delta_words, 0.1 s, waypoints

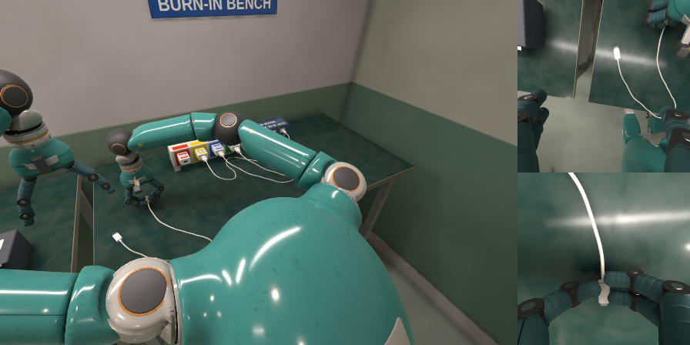R -360 582 577, 3 100 3, -88 4 -47, 4, tips 0 -11 129, 12 8 129, -12 11 130. L -398 376 372, 0 100 -1, 81 0 58, 126, tips 0 75 145, 12 -74 147, -12 -74 147. Base. Camera 600, 1 62 79, 100 -2 0

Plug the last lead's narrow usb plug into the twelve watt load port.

R right 23 up 46 away 17 close 4t500514491i500491495m500487494 L near 1 tipaway 0 B500500500
